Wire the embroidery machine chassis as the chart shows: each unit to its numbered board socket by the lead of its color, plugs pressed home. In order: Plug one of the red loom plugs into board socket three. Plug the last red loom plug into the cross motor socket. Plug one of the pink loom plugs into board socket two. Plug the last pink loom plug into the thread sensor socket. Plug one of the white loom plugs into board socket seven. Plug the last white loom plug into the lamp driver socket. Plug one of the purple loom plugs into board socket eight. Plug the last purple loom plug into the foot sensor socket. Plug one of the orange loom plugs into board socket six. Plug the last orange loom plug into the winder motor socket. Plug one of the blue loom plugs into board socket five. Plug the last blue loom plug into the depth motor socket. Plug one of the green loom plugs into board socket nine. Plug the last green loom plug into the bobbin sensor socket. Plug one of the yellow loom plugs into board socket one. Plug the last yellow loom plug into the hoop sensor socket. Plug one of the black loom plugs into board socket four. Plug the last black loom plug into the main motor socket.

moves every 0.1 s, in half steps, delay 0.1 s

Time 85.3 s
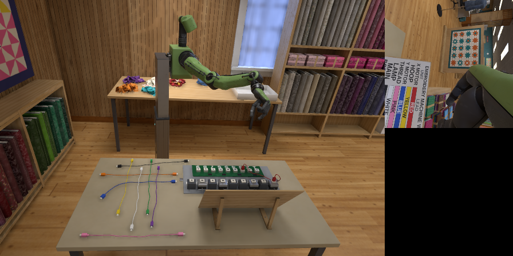C528 R585618512452566443577500436015t515526624i515568625m507544574r490540566e537602600

R500500500 B436498535
B439498532
B443498530
B446498528
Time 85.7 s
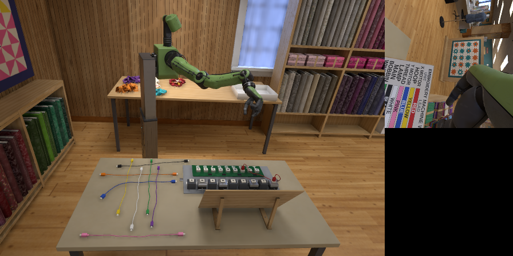C528 R578618517458566438583500444015t515526624i515568625m507544574r490540566e521602600

B450498525
B455499523
B459499520
B464499519
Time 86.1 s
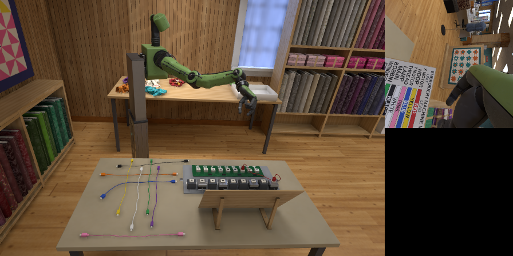C528 R572618520463566435587500451015t515526624i515568625m507544574r490540566e509602598

R501500499 B470499516
B475499512
B480499509
B486499507
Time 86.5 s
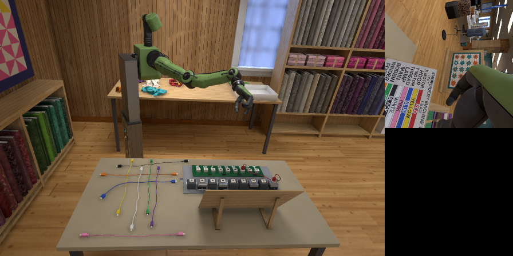C528 R569618522466566433589500455015t515526624i515568625m507544574r490540566e501602597

R501500501 B492499505
B497499502
B498499495
B497500485
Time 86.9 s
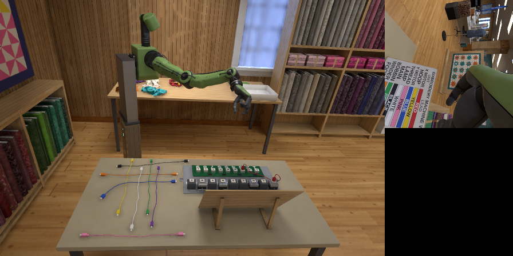C528 R567618521467566433589500455015t515526624i515568625m507544574r490540566e498602596

B496500472
R492498494 B494500460
B492500450
R496500496 B490500441
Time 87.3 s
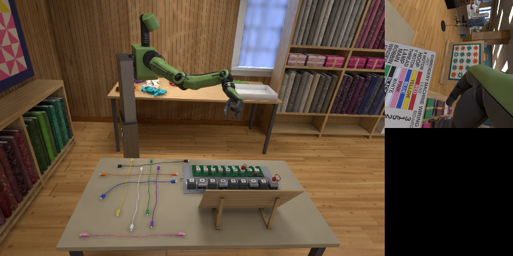C528 R549618506460566436585500447015t515526624i515568625m507544574r490540566e490602588

B489500433
R497498500 B489500426
B488500421
R497498500 B487501419
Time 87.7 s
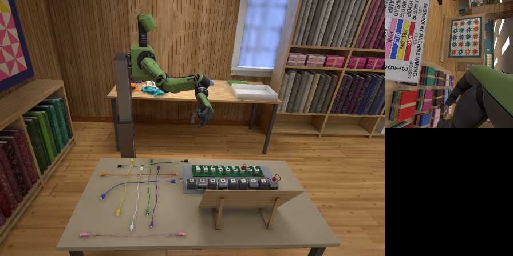C528 R505618479448566446572500431015t515526624i515568625m507544574r490540566e465602572

B487501419
B487501419
B487501423
B488500428
